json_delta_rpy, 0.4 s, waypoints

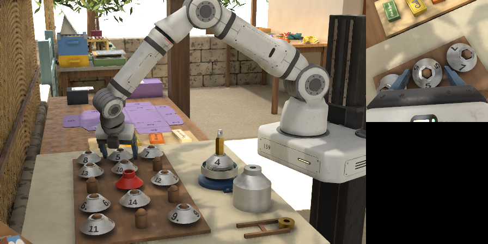R 565 -295 21, -31 -38 -87, -78 63 0, 89. Camera 1128 961 511, -52 -81 -27, -84 54 -1

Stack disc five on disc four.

{"arm": {"position": {"x": 0.3, "y": 0.0, "z": 0.6}, "grip": 0.60}}
